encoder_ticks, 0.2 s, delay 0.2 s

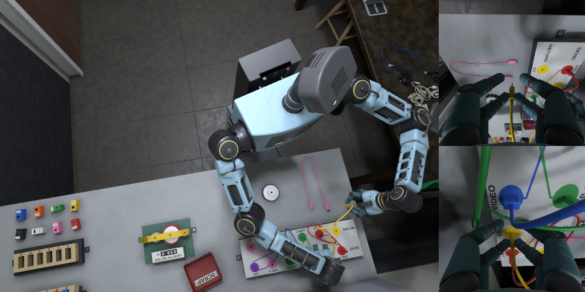R joints 59 8 -54 58 58 -86 -128, 581 -31 70, 4 24 -97, -97 26 2, 23, tips 19 -20 131, 19 20 131, -19 11 130, -19 -10 130. L joints 63 49 -60 108 -92 93 40, 442 149 165, -7 -26 -96, 97 -25 0, 23, tips 19 20 131, 19 -19 131, -19 -11 131, -19 11 130. Torso joints 728. Base. Camera 252 -341 1209, -22 11 -97, 42 91 0
2723,2140,1435,2704,2702,1075,595,23,19,-20,131,19,20,131,-19,11,130,-19,-10,130,2760,2604,1360,3274,998,3104,2499,23,19,20,131,19,-19,131,-19,-11,131,-19,11,130,728,0,0,2048

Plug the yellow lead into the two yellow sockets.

2725,2138,1434,2701,2702,1071,597,11,19,-13,129,19,10,128,-19,5,128,-19,-4,128,2760,2604,1360,3274,999,3105,2499,23,19,20,131,19,-19,131,-19,5,124,-19,-5,122,728,0,0,2048
